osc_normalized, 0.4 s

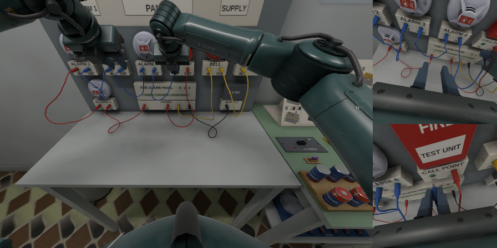R 635 46 251, 70 0 -71, 0 -100 -1, 11. L 535 212 298, 70 0 -71, 0 -100 0, 28. Base. Head 0 40. Camera 114 0 412, 77 0 -64, 0 -100 0

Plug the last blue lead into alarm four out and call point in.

[0.071, -0.004, -0.007, 0.000, 0.000, 0.000, 1.00, 0.000, 0.000, 0.000, 0.000, 0.000, 0.000, 0.50, 0.000, 0.000, 0.000, 0.000, 0.000]
